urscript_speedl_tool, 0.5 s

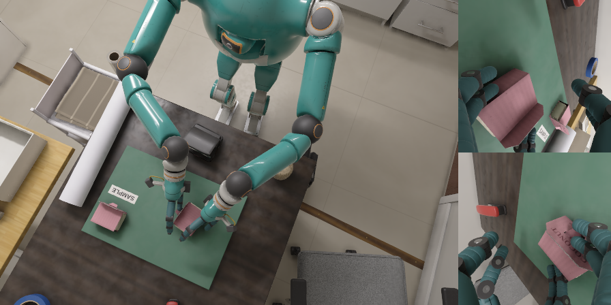R -161 983 72, -10 69 -72, 3 72 69, 88, tips 0 -53 145, 12 52 147, -12 52 147. L -94 1003 34, -55 68 -49, -56 -73 -39, 89, tips 0 54 146, 12 -52 146, -12 -52 147. Base. Camera 1919, 1 96 27, 100 -1 0

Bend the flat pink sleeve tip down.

speedl(in_tool([0.006, 0.005, 0.002, 0.00, 0.00, 0.00]), a=5) # right
rq_move(77) # right
set_thumb([0.000, 0.000, 0.000]) # right
set_index([0.000, 0.000, 0.000]) # right
set_middle([0.000, 0.000, 0.000]) # right
speedl(in_tool([0.000, 0.000, 0.000, 0.00, 0.00, 0.00]), a=5) # left
rq_move(75) # left
set_thumb([0.000, 0.000, 0.000]) # left
set_index([0.000, 0.000, 0.000]) # left
set_middle([0.000, 0.000, -0.002]) # left
set_base([0.000, 0.000, 0.000])
